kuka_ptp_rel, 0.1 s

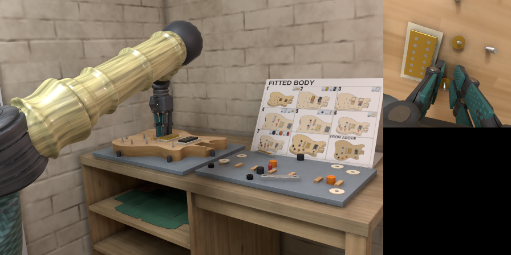R joints 111 12 60 68 -60 -76 -123, 901 26 959, 0 0 -100, 17 98 0, 19. Torso joints 571. Camera -277 -815 1257, 84 51 -20, 50 -86 -6

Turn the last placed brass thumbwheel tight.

PTP_REL {A1 0.14, A2 -0.74, A3 -0.67, A4 -0.83, A5 0.86, A6 -0.31, A7 11.05}
GRIP(15.3)
